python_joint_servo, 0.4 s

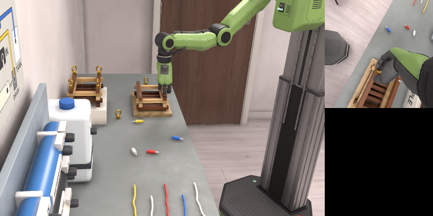R joints 47 -2 49 -96 -60, 595 -166 128, -29 -51 -81, 38 72 -58, 24, tips 15 27 125, 23 66 125, 6 66 125, -10 40 66. Torso joints 871. Base. Camera 1399 1189 784, -45 -78 -43, -87 48 5
arm.servo_j([0.824, -0.038, 0.859, -1.683, -1.049])
arm.gripper.move(0.024)
arm.move_thumb(0.015, 0.027, 0.125)
arm.move_index(0.023, 0.066, 0.125)
arm.move_middle(0.006, 0.066, 0.125)
arm.move_ring(-0.010, 0.040, 0.066)
torso.move(0.871)
base.move(0.000, 0.000, 0.000)

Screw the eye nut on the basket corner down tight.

arm.servo_j([0.823, -0.038, 0.861, -1.683, -1.052])
arm.gripper.move(0.005)
arm.move_thumb(0.015, 0.039, 0.125)
arm.move_index(0.021, 0.059, 0.125)
arm.move_middle(0.004, 0.058, 0.126)
